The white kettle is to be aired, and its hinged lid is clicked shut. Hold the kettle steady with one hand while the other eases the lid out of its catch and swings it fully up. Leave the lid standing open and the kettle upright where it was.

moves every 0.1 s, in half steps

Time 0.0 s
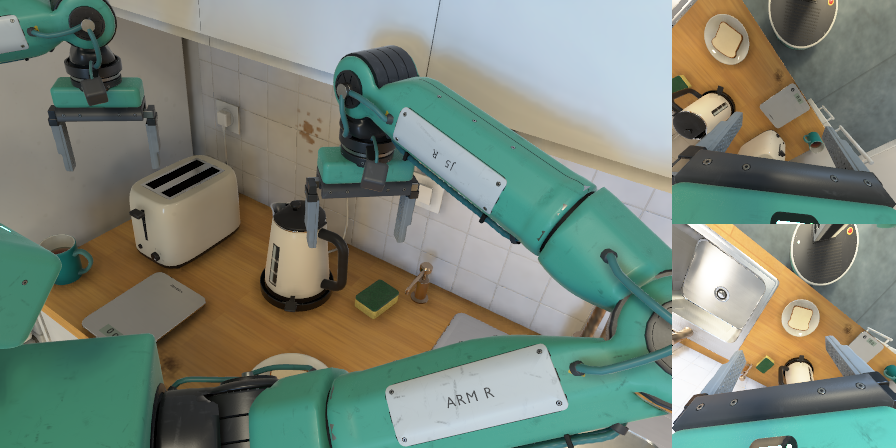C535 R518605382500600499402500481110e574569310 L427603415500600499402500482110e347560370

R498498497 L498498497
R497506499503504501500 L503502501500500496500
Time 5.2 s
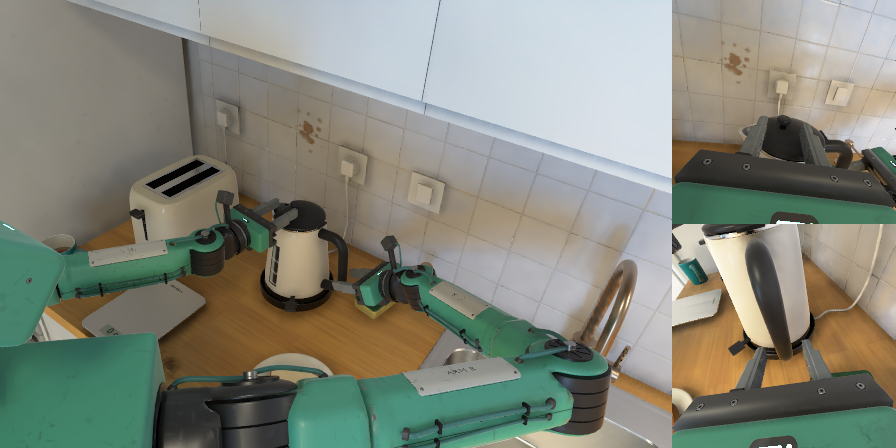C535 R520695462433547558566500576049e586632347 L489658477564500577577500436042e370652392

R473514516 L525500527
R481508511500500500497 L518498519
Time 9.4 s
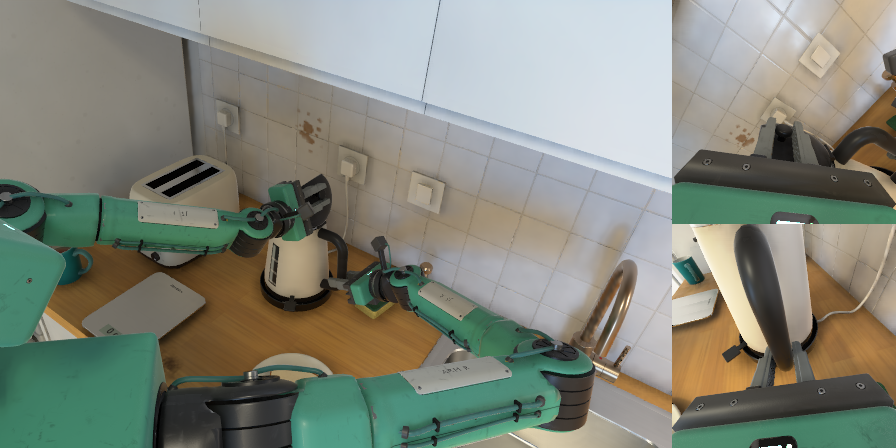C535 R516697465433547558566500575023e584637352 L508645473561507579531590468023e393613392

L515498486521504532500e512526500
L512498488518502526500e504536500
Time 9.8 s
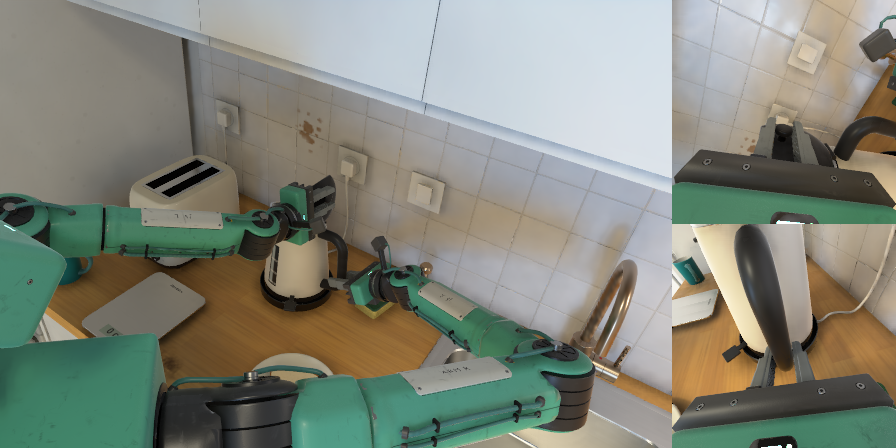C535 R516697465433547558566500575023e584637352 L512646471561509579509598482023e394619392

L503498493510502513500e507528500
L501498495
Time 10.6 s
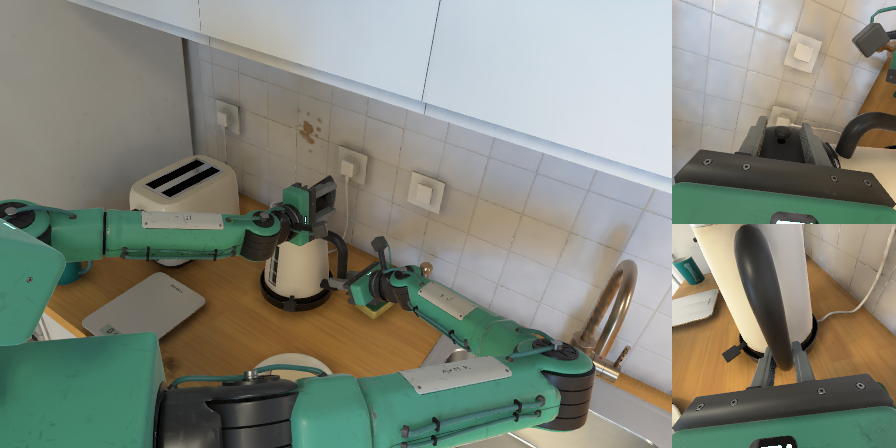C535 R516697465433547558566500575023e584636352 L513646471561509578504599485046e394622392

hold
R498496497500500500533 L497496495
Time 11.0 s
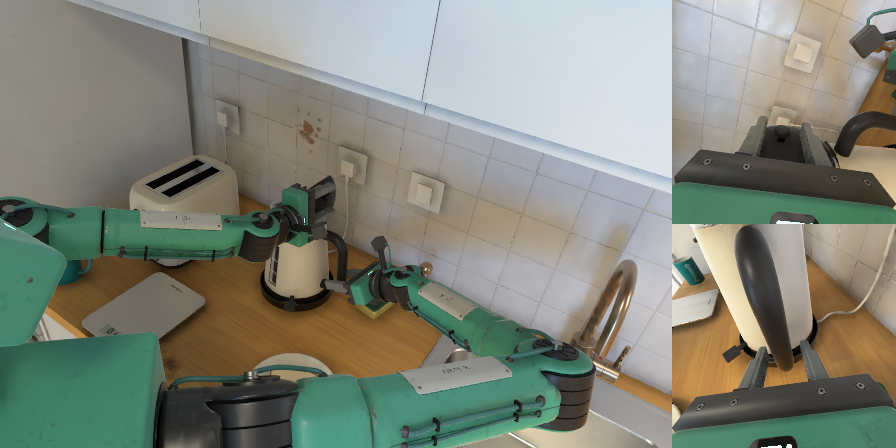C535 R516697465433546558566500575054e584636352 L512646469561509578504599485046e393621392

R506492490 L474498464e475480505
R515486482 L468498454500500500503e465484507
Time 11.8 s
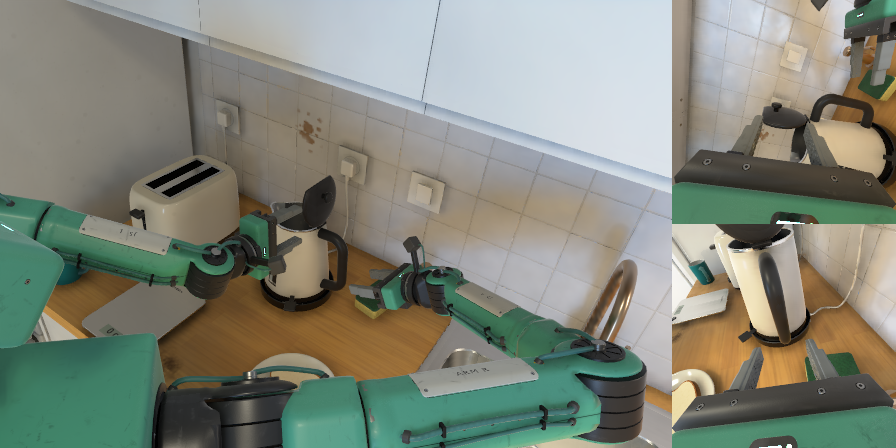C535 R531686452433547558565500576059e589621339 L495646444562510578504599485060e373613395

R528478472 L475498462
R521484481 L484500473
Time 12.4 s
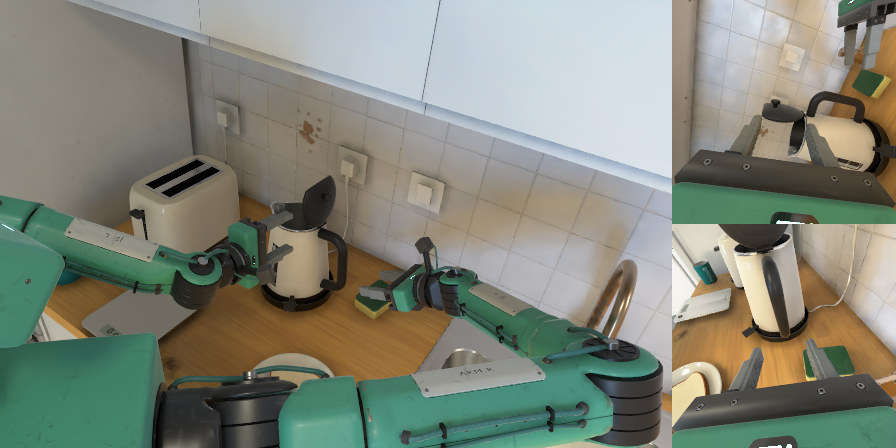C535 R535684449433547558565500576059e589616335 L492646439561510578504599484060e369612395

hold
hold
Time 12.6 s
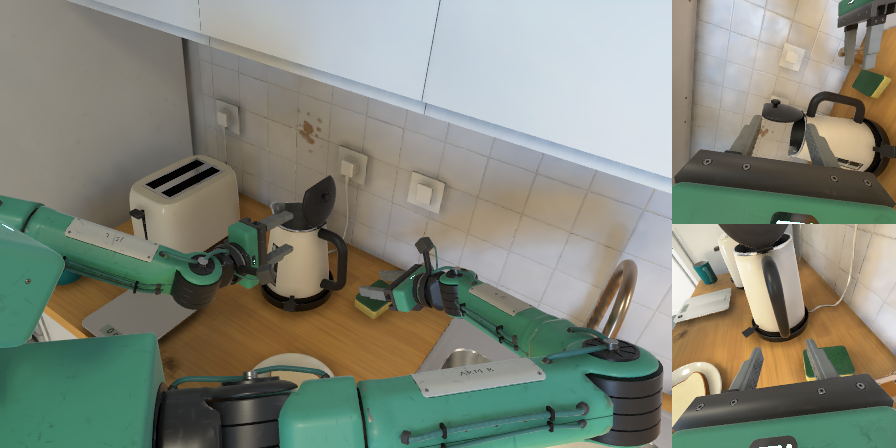C535 R535684449433547558565500576059e589616335 L492646439561510578504599484060e369612395

hold
hold
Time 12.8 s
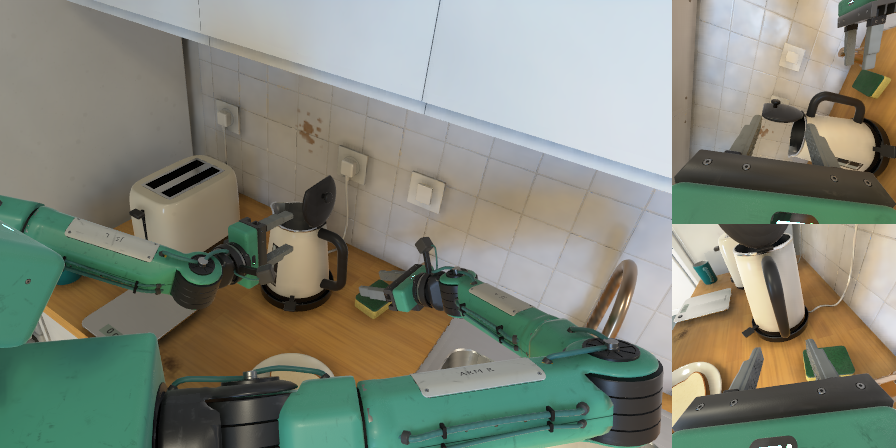C535 R535684449433547558565500576059e589616335 L492646439562510578504599484060e369612395

done
